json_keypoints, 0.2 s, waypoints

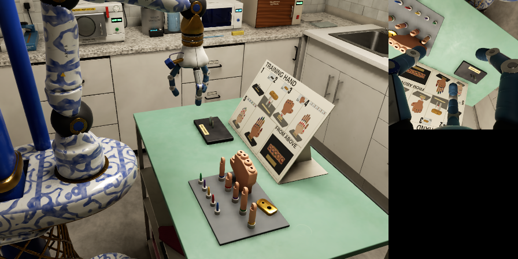R 409 -10 286, 0 -1 -100, 0 100 -1, 86, tips 0 -56 147, 42 24 147, -42 24 147. Base. Camera 133 -892 715, 26 82 -52, 95 -30 1
{"arm": {"points": [409.1, -9.1, 406.1, 408.9, -63.2, 286.5, 408.8, 42.9, 285.6], "thumb": [0.0, -56.2, 146.7], "index": [42.1, 24.2, 146.8], "middle": [-42.1, 24.2, 146.8]}, "base": [0.0, 0.0, 0.000]}

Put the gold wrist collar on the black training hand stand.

{"arm": {"points": [440.9, -41.3, 396.1, 440.9, -84.8, 276.1, 440.9, 2.2, 276.1], "thumb": [0.0, -48.2, 146.7], "index": [31.6, 18.1, 146.8], "middle": [-31.6, 18.1, 146.8]}, "base": [0.4, 0.1, 0.001]}
